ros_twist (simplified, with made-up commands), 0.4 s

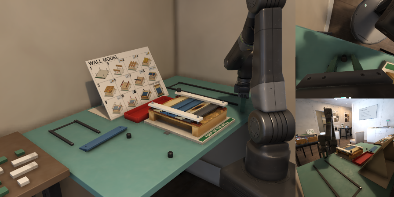R 349 -211 2, 0 1 -100, -60 80 1, 40. Base. Camera -444 788 534, 80 -48 -36, -53 -85 -5

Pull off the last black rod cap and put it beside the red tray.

twist: {linear: {x: 0.023, y: 0.026, z: 0.069}, angular: {x: 0.00, y: 0.00, z: 0.00}}
gripper: {position: 0.040}
cmd_vel: {linear: {x: 0.000, y: 0.000}, angular: {z: 0.000}}
